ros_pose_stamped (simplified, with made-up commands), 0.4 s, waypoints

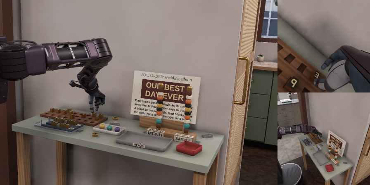R 611 -31 47, 0 0 -100, 99 15 0, 14, tips 13 21 105, 12 58 105, 5 36 62, -9 34 55, -18 32 50. Base. Camera -541 -975 462, 83 51 -21, 53 -85 5
pose: {position: {x: 0.6109, y: -0.0314, z: 0.0472}, orientation: {x: -0.652, y: -0.758, z: 0.000, w: 0.001}}
gripper: {position: 0.0138}
thumb: {thumb_x: 0.0126, thumb_y: 0.0208, thumb_z: 0.1045}
index: {index_x: 0.0123, index_y: 0.0579, index_z: 0.1052}
middle: {middle_x: 0.0054, middle_y: 0.0365, middle_z: 0.0622}
ring: {ring_x: -0.0087, ring_y: 0.0337, ring_z: 0.0549}
little: {little_x: -0.0181, little_y: 0.0324, little_z: 0.0495}
base: {forward: 0.0000, left: 0.0000, turn_left: 0.000}

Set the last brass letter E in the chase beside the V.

pose: {position: {x: 0.6098, y: -0.0297, z: 0.0272}, orientation: {x: -0.652, y: -0.758, z: 0.000, w: 0.001}}
gripper: {position: 0.0132}
thumb: {thumb_x: 0.0133, thumb_y: 0.0214, thumb_z: 0.1044}
index: {index_x: 0.0122, index_y: 0.0577, index_z: 0.1052}
middle: {middle_x: 0.0054, middle_y: 0.0367, middle_z: 0.0623}
ring: {ring_x: -0.0088, ring_y: 0.0336, ring_z: 0.0550}
little: {little_x: -0.0173, little_y: 0.0326, little_z: 0.0488}
